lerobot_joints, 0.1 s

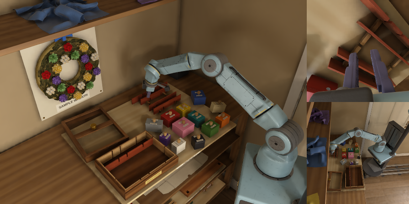R joints 26 59 20 61 -41 57 -43, 739 -220 99, 23 -12 -97, 39 -90 20, 20. Torso joints 530. Camera 243 956 1015, 29 -74 -60, -93 -37 0
{"j1.pos": 26.2, "j2.pos": 58.8, "j3.pos": 19.9, "j4.pos": 61.3, "j5.pos": -41.4, "j6.pos": 57.5, "j7.pos": -42.6, "grip.pos": 28, "t1.pos": 529.7}

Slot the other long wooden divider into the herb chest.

{"j1.pos": 30.4, "j2.pos": 62.8, "j3.pos": 23.5, "j4.pos": 53.9, "j5.pos": -44.9, "j6.pos": 59.7, "j7.pos": -65.9, "grip.pos": 28, "t1.pos": 529.7}
